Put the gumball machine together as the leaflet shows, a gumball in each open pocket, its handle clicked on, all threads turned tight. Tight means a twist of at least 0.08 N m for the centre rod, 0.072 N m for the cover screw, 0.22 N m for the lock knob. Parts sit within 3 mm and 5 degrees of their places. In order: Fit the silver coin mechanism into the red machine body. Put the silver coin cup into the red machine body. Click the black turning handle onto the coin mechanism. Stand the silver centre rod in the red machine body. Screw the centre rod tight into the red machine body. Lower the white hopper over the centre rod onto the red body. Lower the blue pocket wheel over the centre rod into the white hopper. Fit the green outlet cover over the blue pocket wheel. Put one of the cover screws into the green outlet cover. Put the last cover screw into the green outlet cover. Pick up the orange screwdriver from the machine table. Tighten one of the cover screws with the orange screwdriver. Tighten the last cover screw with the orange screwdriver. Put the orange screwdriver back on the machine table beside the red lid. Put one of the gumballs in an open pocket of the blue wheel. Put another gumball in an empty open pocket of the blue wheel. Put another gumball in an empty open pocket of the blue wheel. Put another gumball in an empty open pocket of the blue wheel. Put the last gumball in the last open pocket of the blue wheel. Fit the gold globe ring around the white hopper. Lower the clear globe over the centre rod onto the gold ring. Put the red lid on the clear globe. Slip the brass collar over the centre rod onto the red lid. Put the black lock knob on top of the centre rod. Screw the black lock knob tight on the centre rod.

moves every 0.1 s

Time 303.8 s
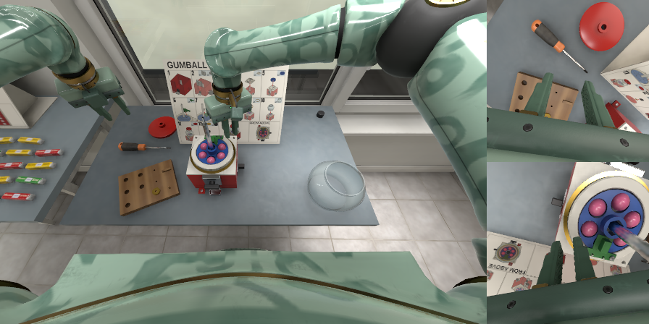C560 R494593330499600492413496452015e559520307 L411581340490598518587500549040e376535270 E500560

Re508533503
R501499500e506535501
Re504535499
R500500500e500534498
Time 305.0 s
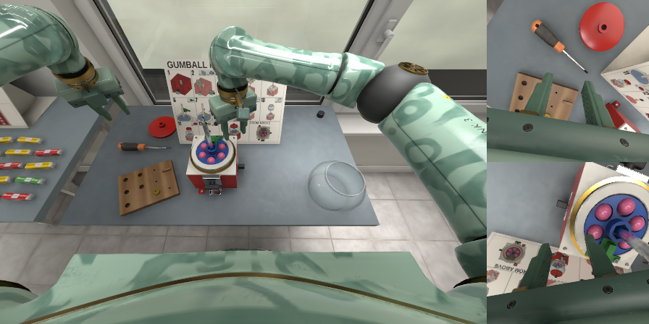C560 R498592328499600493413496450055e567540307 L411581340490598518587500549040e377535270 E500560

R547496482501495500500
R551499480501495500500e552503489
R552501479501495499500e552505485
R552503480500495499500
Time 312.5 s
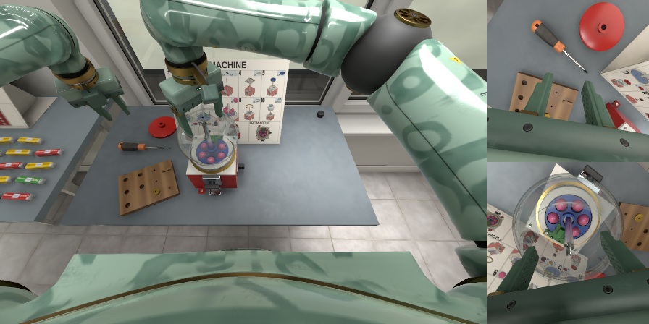C560 R479574321500600500429500429084e550525307 L411581340490598518587500549040e376535270 E500560

R501504500
R500504499
R500505498
R500505499e501508500
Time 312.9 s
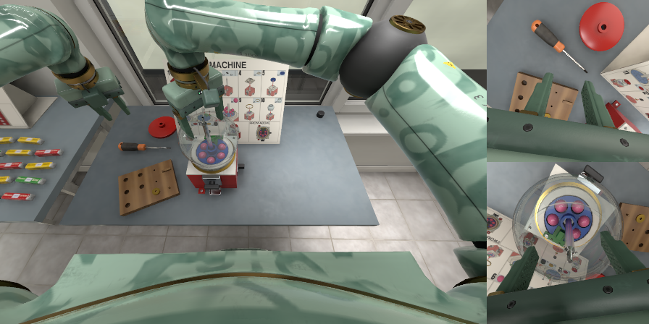C560 R479576321500600499429500430084e550527307 L411581340490598518587500549040e376535270 E500560

R500505499
R500505499
R500505499
R500503500
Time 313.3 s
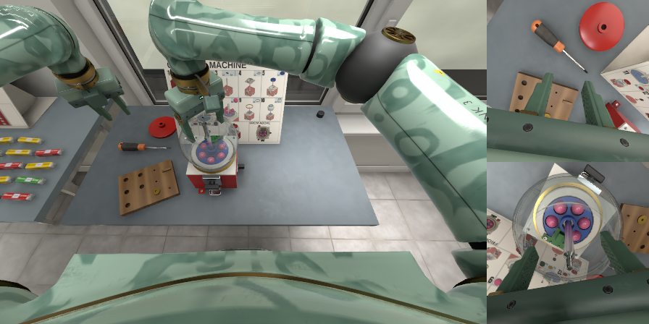C560 R479578321500600499429500430084e550529307 L411581340490598518587500549040e376535270 E500560

R501502500
hold
R500500500
hold
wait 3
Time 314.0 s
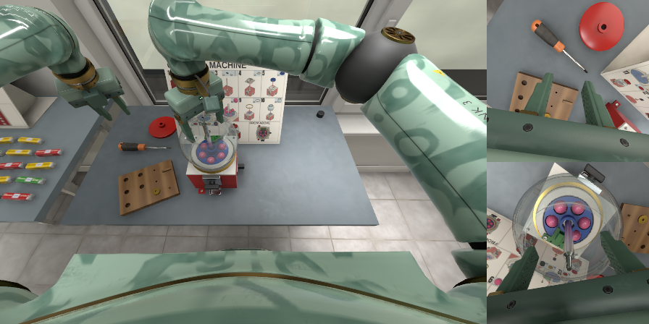C560 R479579321500600500429500430084e550529307 L411581340490598518587500549040e376535270 E500560

hold
R501500500500500500490
R501500500500500501490
R501500499500500501490
R500499499499500500495
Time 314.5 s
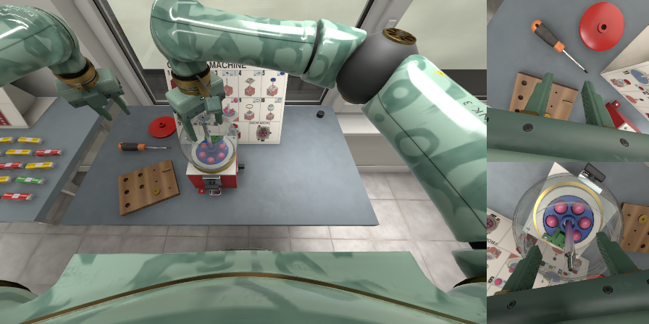C560 R479579321500600500429500430072e550530307 L411581340490598518587500549040e376535270 E500560

hold
hold
R501495499
R501486499
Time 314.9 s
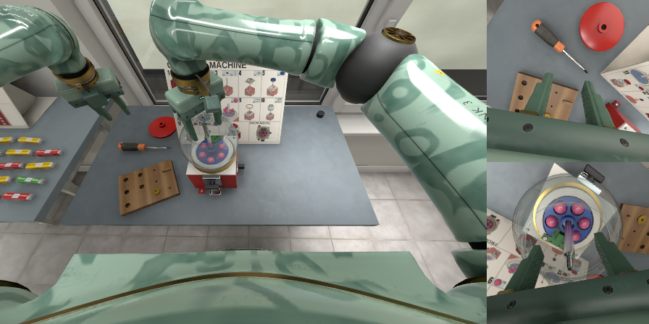C560 R479579321500600499429499430069e550529307 L411581340490598518587500549040e376535270 E500560

R500477500
R500473500
R505473500500496500500
R517476500501490499500
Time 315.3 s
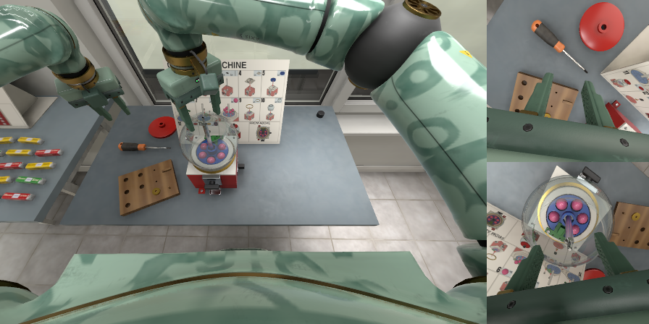C560 R480568322500600499430499429069e550522307 L411581340490598518587500549040e376535270 E500560

R531483501501481497500
R546493504501473496500
R554502507500468496500e544514503
R558509509500467495500e546522501
